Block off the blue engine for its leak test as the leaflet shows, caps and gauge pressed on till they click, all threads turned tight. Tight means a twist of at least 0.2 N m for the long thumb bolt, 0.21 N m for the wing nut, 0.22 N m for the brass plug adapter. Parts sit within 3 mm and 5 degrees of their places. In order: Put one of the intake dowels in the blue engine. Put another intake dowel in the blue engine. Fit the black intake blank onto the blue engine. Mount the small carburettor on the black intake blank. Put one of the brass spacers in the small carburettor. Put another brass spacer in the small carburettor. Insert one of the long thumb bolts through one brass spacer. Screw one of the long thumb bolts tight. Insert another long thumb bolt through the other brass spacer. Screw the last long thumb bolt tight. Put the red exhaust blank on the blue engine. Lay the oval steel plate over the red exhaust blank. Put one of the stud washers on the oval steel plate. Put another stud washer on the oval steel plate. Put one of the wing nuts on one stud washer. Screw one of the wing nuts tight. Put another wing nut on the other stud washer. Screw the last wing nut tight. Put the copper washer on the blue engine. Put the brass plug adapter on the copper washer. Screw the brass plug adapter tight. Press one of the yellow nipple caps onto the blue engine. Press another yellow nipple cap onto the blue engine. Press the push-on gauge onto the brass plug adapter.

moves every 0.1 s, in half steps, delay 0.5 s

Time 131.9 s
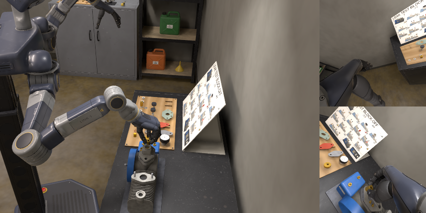C533 R497677466504600498596497527007t515533625i523555625m506554625r490543557l478541552e406657428 L434630647500600500405500467096t515512623i521394624m504394625r487393622l472396602e357626673

Rt500503499i499499499m500499499
Rt500499500i500501500m500501500r500500501
Rt500498500i500502500m500502500
Rt500497500i500503500m500504500
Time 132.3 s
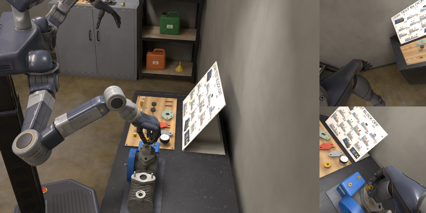C533 R497677466504600498596497527007t514533624i524555625m506555626r490543557l478541552e405657428 L434630647500600500405500467096t515512623i521394624m504394625r487393622l472396602e357626673

Rt500496500i500504500m500505500
Rt500495500i500508500m500509500r500498503l501499504
Rt500498500r500498504l500499503
Rt501500500i500504500r500499503l501498504
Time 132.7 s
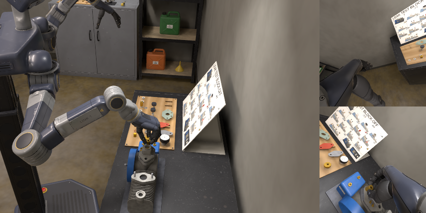C533 R497677466504600498596497527009t514532624i524556625m506556626r490543557l478541551e405657428 L434630647500600500405500467096t515512623i521394624m504394625r487393622l472396602e357626673

Rr500500502l500499504
Rr500500502l501499504
Rt500501500r500500502l500500503
Rr500500502
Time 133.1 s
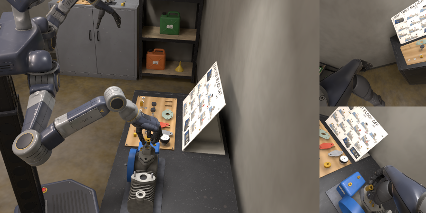C533 R497677466504600498596497527021t514527625i524563625m506563626r490541559l478540553e405657428 L434630647500600500405500467096t515512623i521394624m504394625r487393622l472396602e357626673

Rr500500502
Rr500500502
R498496500t500497500i500503500m500502499
R498486500r500499501
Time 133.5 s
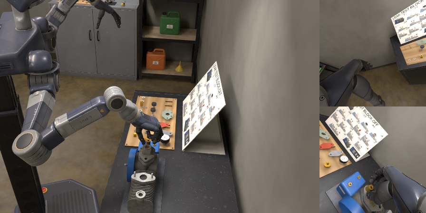C533 R497677466504600498596497527023t515528625i524565625m506566626r490541563l479539559e405657428 L434630647500600500405500467096t515512623i521394624m504394625r487393622l472396602e357626673

R498476500t500498500m500502500
R497476505500504500500
R497482513500508502500
R494488540500512502500
R490492570502512500500e531484503
R486498589500512500500e544480507
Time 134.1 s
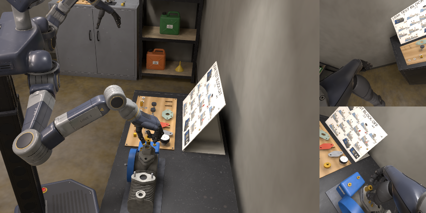C533 R497675466504600498596497527027t515526625i524568625m506567625r490540566l478539559e406657428 L434630647500600500405500467096t515512623i521394624m504394625r487393622l472396602e357626673

R487506599500512502500e557482510
R487514603500510502500e570486520
R485516603500510500500e578486528
R485518601502512500500e582486538
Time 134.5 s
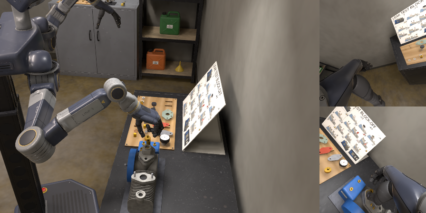C533 R496672472503600498598497521028t515526625i524568625m506568625r490540566l478539559e409654427 L434630647500600500405500467096t515512623i521394624m504394625r487393622l472396602e357626673

R487520601502512502500e588488547
R487520601500512502500
R485522601500512500500
R487524601502512500500
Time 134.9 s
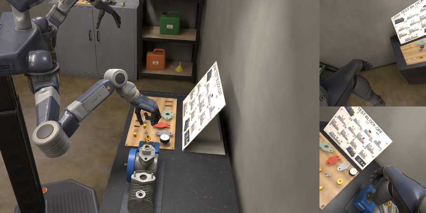C533 R494674494502600498599498513028t515526625i524568625m506568625r490540566l478539559e421650430 L434630647500600500405500467096t515512623i521394624m504394625r487393622l472396602e357626673

R487526601502512500500e581496589
R487526599500512500500
R487526599500512502500
R487528599502510502500
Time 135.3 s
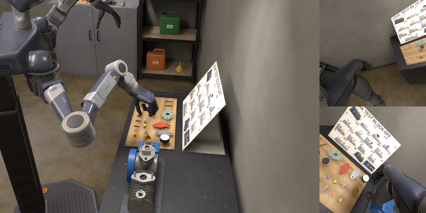C533 R491679516501600498600499504028t515526625i524568625m506568625r490540566l478539559e440647440 L434630647500600500405500467096t515512623i521394624m504394625r487393622l472396602e357626673

R486530597502510500500e539508604
R486532597502512500500e529506608
R486532597500512500500e520512612
R486534595500510500500e510518610
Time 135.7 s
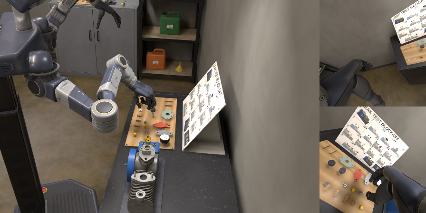C533 R489684538501600498600499494028t515526625i524568625m506568625r490540566l478539559e458647460 L434630647500600500405500467096t515512623i521394624m504394625r487393622l472396602e357626673

R487538593502510500500e500518604
R487542591502512500500e493516600
R489544584502510500500e486516595
R492538559502506500500e485516565
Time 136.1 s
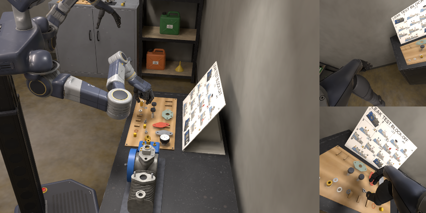C533 R486691560500600499599500486028t515526625i524568625m506568625r490540566l478539559e467649483 L434630647500600500405500467096t515512623i521394624m504394625r487393622l472396602e356626673

R494530530e490512531
R498514509 L499498494
hold
hold
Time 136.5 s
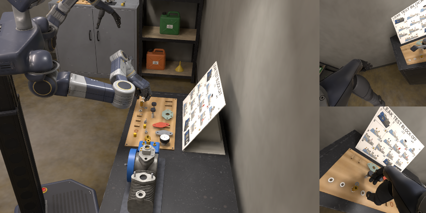C533 R484700581500600499597500477028t515526625i524568625m506568625r490540566l478539559e467653507 L434630647500600500406500467096t515512623i521394624m504394625r487393622l472396602e356626673

hold
R498500498
hold
hold
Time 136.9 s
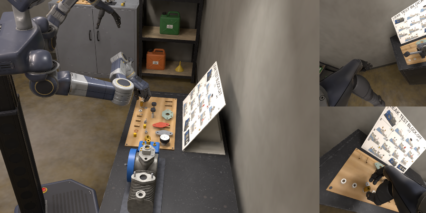C533 R483706587500600500597500476028t515526625i524568625m506568625r490540566l478539559e465655516 L434630647500600500405500467096t515512623i521394624m504394625r487393622l472396602e356626673

R499500494
hold
hold
hold
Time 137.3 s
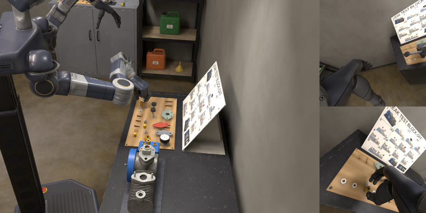C533 R483706588500600500597500476028t515526625i524568625m506568625r490540566l478539559e465655516 L434630647500600500405500467096t515512623i521394624m504394625r487393622l472396602e356626673

R500518498
R500534498
R500530498
R500514498
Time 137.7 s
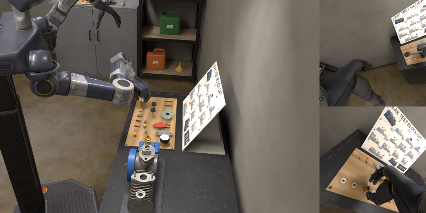C533 R483706587500600500597500476028t515526625i524568625m506568625r490540566l478539559e465655515 L434630647500600500405500467096t515512623i521394624m504394625r487393622l472396602e356626673

R497506497
hold
hold
hold
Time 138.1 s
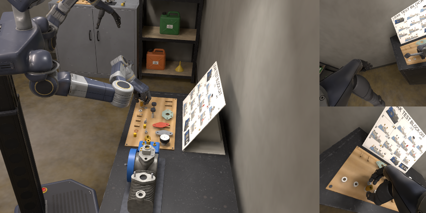C533 R483711587500600500597500476028t515526625i524568625m506568625r490540566l478539559e465657515 L434630647500600500405500467096t515512623i521394624m504394625r487393622l472396602e356626673

R500498498
hold
R502496498
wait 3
R497500497
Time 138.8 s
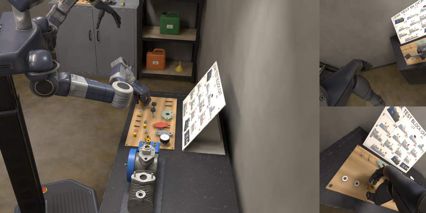C533 R483712587500600500597500476028t515526625i524568625m506568625r490540566l478539559e464658515 L434630647500600500405500467096t515512623i521394624m504394625r487393622l472396602e356626673

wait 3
Rt500506500i500495500m500495500
hold
Rt500506500i500495500m500494500
Rt500505500i500495500m500494500
Rt500505500i500495500m500494500
Rt500505500i500495500m500494500
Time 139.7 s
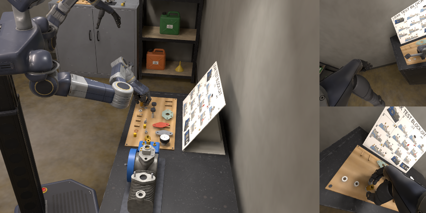C533 R483712587500600500597500476028t515526625i524568625m506568625r490540566l478539559e464658515 L434630647500600500405500467096t515512623i521394624m504394625r487393622l472396602e356626673

Rt500500499i500495500m500499500
R500500498t500503499i500499500m500498499
Rt500508498i499498499m500497498
Rt501512497i499497498m500495498r500500497l501500497
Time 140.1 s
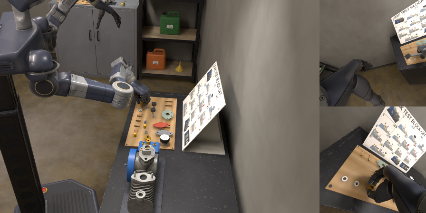C533 R483712587500600500597500476014t515532625i524562625m506561626r490540566l478539559e464658515 L434630647500600500405500467096t515512623i521394624m504394625r487393622l472396602e356626673

Rt501509498
Rr500500497
Rm500496498r500500497l500500498
Rl500500498
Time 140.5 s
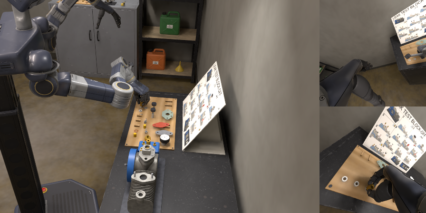C533 R483712587500600500597500476010t515533625i524558626m506558626r490540566l478539559e464658515 L434630647500600500405500467096t515512623i521394624m504394625r487393622l472396602e356626673

Rr500500497l500501498
R499496496t501509497l501501498
R499490496r500501498
R500480498l500501498
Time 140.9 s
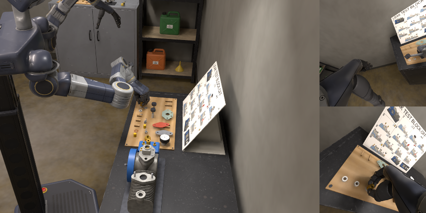C533 R483712587500600500597500476008t515535625i524558625m506557626r490540563l479539556e464658515 L434630647500600500405500467096t515512623i521394624m504394625r487393622l472396602e356626673

R500474498i499496499r499501498
R498468490500502502500
R498464474e509482484
R502458451500502500500m499495498r500501499l500501499e514476460
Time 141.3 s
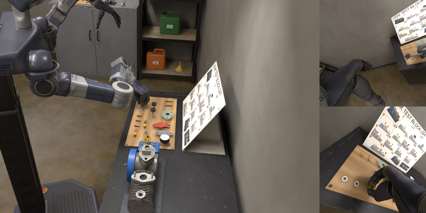C533 R483712587500600500597500476008t515535625i524558625m507558625r491540559l479540554e464658515 L434630647500600500405500467096t515512623i521394624m504394625r487393622l472396602e356626673

R506452423500504498500
R508450406t501510497i499495498r500501499
R507454400500504500500m500495498r500502499e509472408
R507458398e506440405
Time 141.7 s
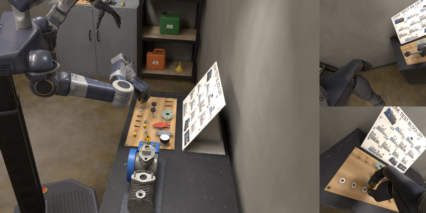C533 R483706586499600500597501475008t515536624i524558625m507558625r490541557l478541552e465657515 L434630647500600500405500467096t515512623i521394624m504394625r487393622l472396602e356626673

R507460398500504500500e499412400
R507462398e487420401
R506462396498504500500e474452397
R506462396e464476401
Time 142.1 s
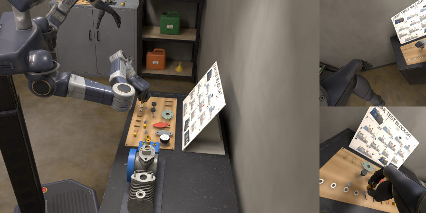C533 R485696569500600500596500473007t515536624i524558625m506557625r490542556l478542551e468653502 L434630647500600500405500467096t515512623i521394624m504394625r487393622l472396602e356626673

R508466396500504500500e455482403
R508468396500504500500
R506468396
R506466396498504500500e432490414
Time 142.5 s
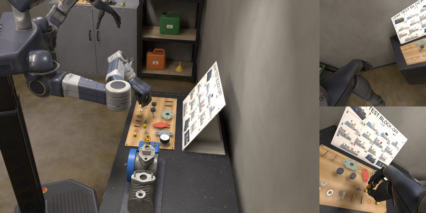C533 R487688547501600500596499471007t515536624i524558625m506557625r490543556l478542551e467638480 L434630647500600500405500467096t515512623i521394624m504394625r487393622l472396602e356626673

R508468396e423488418
R508472396500504500500e416494424
R506474394500504500500e415502437
R506472394500504500500e414506445
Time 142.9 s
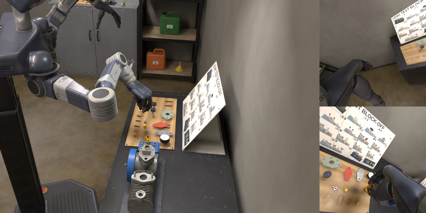C533 R488680525501600500595499468007t515536624i524558625m506557625r490543556l478542551e457633458 L434630647500600500405500467096t515512623i521394624m504394625r487393622l472396602e357626673

R506474394e414510453
R508476396500504498500e423522464
R508478394e431526472
R508482394500504500500e431516476
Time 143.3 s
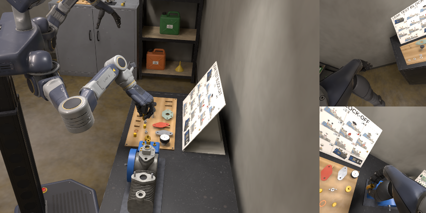C533 R490674502501600500594499466007t515536624i524558625m506557625r490543556l478542551e440632439 L434630647500600500405500467096t515512623i521394624m504394625r487393622l472396602e357626673

R505486392500504500500e435508483
R506494396498504498500
R506504403
R504514425500504498500
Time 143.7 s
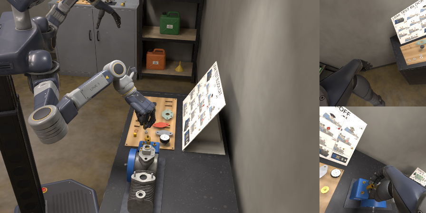C533 R492669479501600500593499463007t515536624i524558625m506557625r490543556l478542551e421634429 L434630647500600500406500467096t515512623i521394624m504394625r487393622l472396602e356626673

R501518457
R499524484
R498530498e492510500
R498526502e494508499
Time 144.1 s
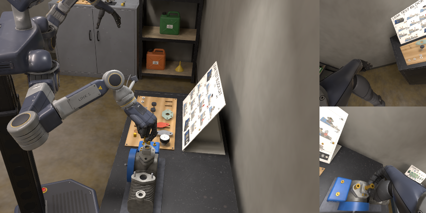C533 R494667456501600499592499461007t515536624i524558625m506557625r490543556l478542551e407638425 L434630647500600500405500467096t515512623i521394624m504394625r487393622l472396602e357625673

R498510500500502500500
hold
hold
hold
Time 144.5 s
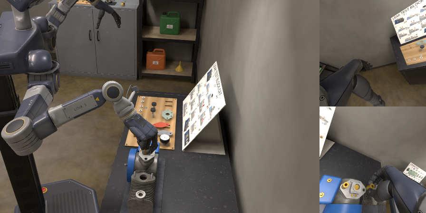C533 R495671448502600500591498459007t515536624i524558625m506557625r490543556l478542551e402643425 L434630647500600500406500467096t515512623i521394624m504394625r487393622l472396602e357626673

hold
R496498501
hold
R496500501
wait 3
R496502501
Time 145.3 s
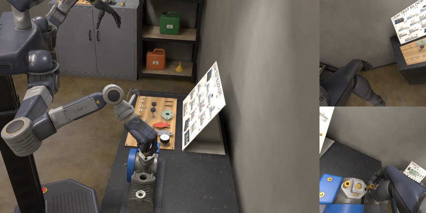C533 R495674448502600500591498459007t515536624i524558625m506557625r490543556l478542551e401644425 L434630647500600500405500467096t515512623i521394624m504394625r487393622l472396602e357626673

R497508503498500498500
R497510503
R496506501498500498500
hold
R498500500
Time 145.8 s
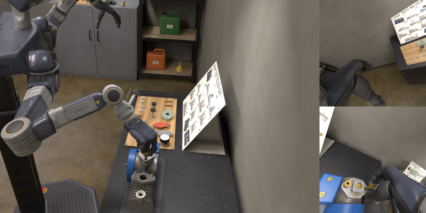C533 R495674448502600500591498459007t515536624i524558625m506557625r490543556l478542551e401644425 L434630647500600500405500467096t515512623i521394624m504394625r487393622l472396602e357626673

hold
hold
hold
R498500500
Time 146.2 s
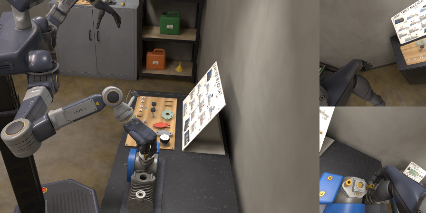C533 R494676448502600498591497459007t515536624i524558625m506557625r490543556l478542551e401645425 L434630647500600500405500467096t515512623i521394624m504394625r487393622l472396602e357626673

R498502500
R498502500
R496502501
hold
R498500498
R498500498
R498502500
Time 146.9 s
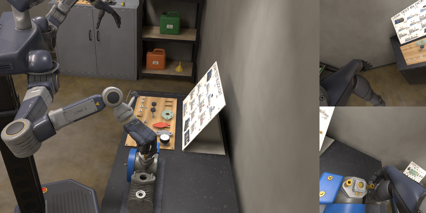C533 R494677448502600498591497459007t515536624i524558625m506557625r490543556l478542551e401645425 L434630647500600500405500467096t515512623i521394624m504394625r487393622l472396602e357626673

hold
R498500500
hold
R498500498
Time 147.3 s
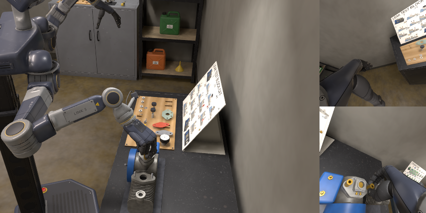C533 R494677448502600498591497459007t515536624i524558625m506557625r490543556l478542551e401646425 L434630647500600500405500467096t515512623i521394624m504394625r487393622l472396602e357626673

R498502500
hold
R498500500
hold
R498502500
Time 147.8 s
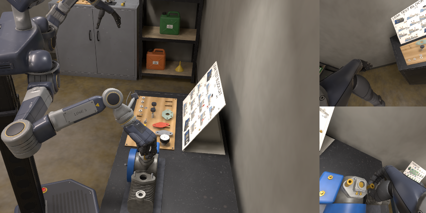C533 R494678448502600498591497459007t515536624i524558625m506557625r490543556l478542551e401646425 L434630647500600500405500467096t515512623i521394624m504394625r487393622l472396602e357626673

hold
hold
Rt501507498m500497499
Rt500503500i500499500m500499500
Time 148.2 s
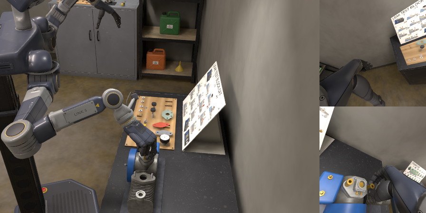C533 R494678448502600498591497459007t515536624i524558625m506557625r490543556l478542551e401646425 L434630647500600500405500467096t515512623i521394624m504394625r487393622l472396602e357626673

Rt500499500i500501500m500501500
Rt500498500i500502500m500502500
Rt500497500i500504500m500503500
Rt500496500i500504500m500504500
Rt500495500i500505500m500506500r500498503l501498502
Rr500497504l500499503
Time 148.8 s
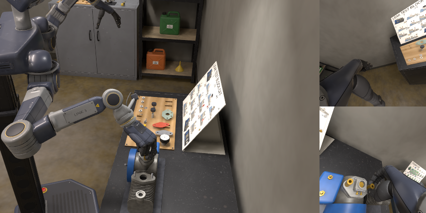C533 R494678448503600498591497459008t515535625i524558625m506557626r490543556l478542551e401647425 L434630647500600500405500467096t515512623i521394624m504394625r487393622l472396602e357626673

Rr500498507l501498505
Rl500499503
Rr500499503
Rr500500502l500500502
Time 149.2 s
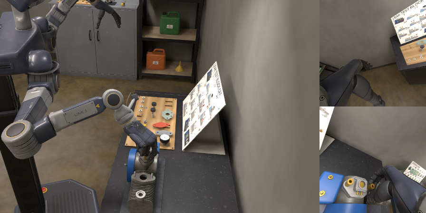C533 R495679448502600498591497459015t515532625i524562625m506561626r490543556l478542551e401647425 L434630647500600500405500467096t515512623i521394624m504394625r487393622l472396602e357626673

Rr500500502
Rr500500502
Rr500500502l500500502
R498496500t500496500i500504500m500504500
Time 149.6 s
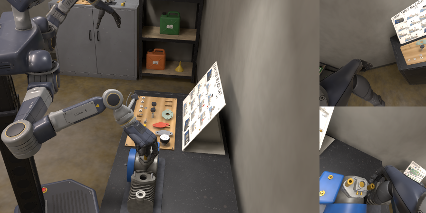C533 R494679448502600498591497459022t515528625i524565625m506565626r490540563l479540556e401647425 L434630647500600500405500467096t515512623i521394624m504394625r487393622l472396602e357626673

R498476500t500492500i500508500m500508500
R498458500500498500500
R497462503500488500500
R497476515500480500500
R500484545500476500500e510490500
R501486580500474500500e529488502
